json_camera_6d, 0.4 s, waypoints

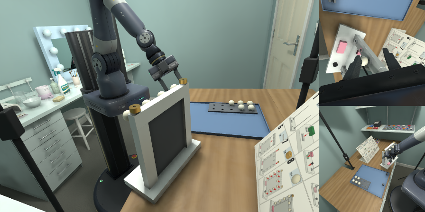R 67 -66 645, 53 85 0, 85 -53 -3, 54. Base. Camera 454, -12 -90 -43
{"arm": {"position": [0.067, -0.066, 0.645], "rotation": [0.032, -0.015, 0.999, 0.849, -0.528, -0.035], "gripper": 0.054}, "base": [0.000, 0.000, 0.000]}

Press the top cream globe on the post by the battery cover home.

{"arm": {"position": [0.086, -0.071, 0.639], "rotation": [0.173, 0.005, 0.985, 0.946, -0.280, -0.164], "gripper": 0.079}, "base": [0.000, 0.000, 0.000]}
